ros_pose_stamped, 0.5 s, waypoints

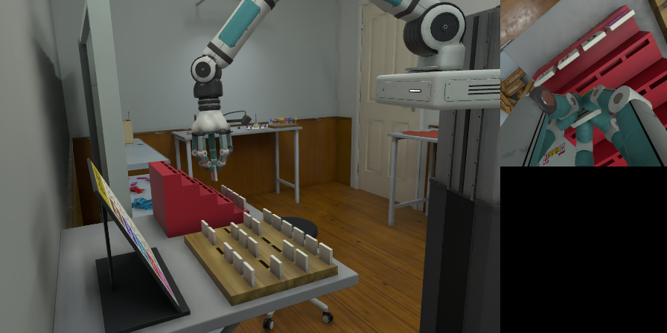R 639 -19 112, -3 10 -99, 93 37 1, 12, tips 0 -13 146, 12 -6 146, 8 12 146, -8 13 146, -12 -6 145. Camera 596 967 324, -5 -98 -22, -100 6 -3
pose: {position: {x: 0.6389, y: -0.0194, z: 0.1124}, orientation: {x: -0.559, y: -0.827, z: -0.035, w: 0.040}}
gripper: {position: 0.0122}
thumb: {thumb_x: 0.0000, thumb_y: -0.0127, thumb_z: 0.1455}
index: {index_x: 0.0123, index_y: -0.0063, index_z: 0.1455}
middle: {middle_x: 0.0079, middle_y: 0.0124, middle_z: 0.1463}
ring: {ring_x: -0.0080, ring_y: 0.0127, ring_z: 0.1459}
little: {little_x: -0.0123, little_y: -0.0061, little_z: 0.1455}

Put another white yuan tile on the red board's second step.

pose: {position: {x: 0.6527, y: -0.0487, z: 0.0919}, orientation: {x: -0.559, y: -0.827, z: -0.038, w: 0.038}}
gripper: {position: 0.0000}
thumb: {thumb_x: 0.0000, thumb_y: -0.0122, thumb_z: 0.1453}
index: {index_x: 0.0106, index_y: -0.0037, index_z: 0.1442}
middle: {middle_x: 0.0066, middle_y: 0.0091, middle_z: 0.1447}
ring: {ring_x: -0.0067, ring_y: 0.0093, ring_z: 0.1443}
little: {little_x: -0.0105, little_y: -0.0036, little_z: 0.1442}
